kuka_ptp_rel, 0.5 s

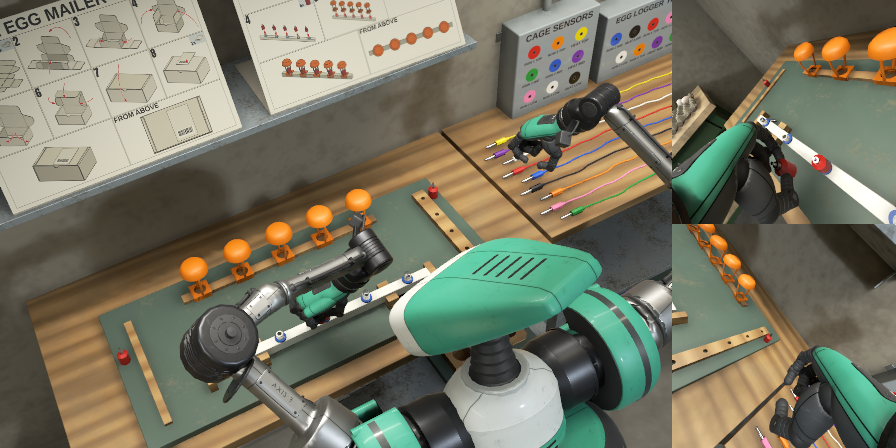R joints 117 84 -71 99 102 -80 -8, 531 -397 183, 1 1 -100, 90 43 1, 10, tips 17 30 106, 18 65 108, 6 44 74, -10 40 66, -21 39 60. L joints 151 32 -115 120 98 -103 141, 464 137 107, 1 0 -100, -43 -90 -1, 8, tips 18 -30 106, 18 -63 108, 7 -45 63, -10 -42 56, -22 -42 51. Torso joints 110. Base. Camera -423 447 1306, 65 -27 -71, -46 -88 -9

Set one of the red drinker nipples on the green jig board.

R: GRIP(9.7)
L: PTP_REL {A1 -0.32, A2 -2.70, A3 -10.28, A4 -16.19, A5 17.68, A6 -4.80, A7 25.20}
L: GRIP(0.0)
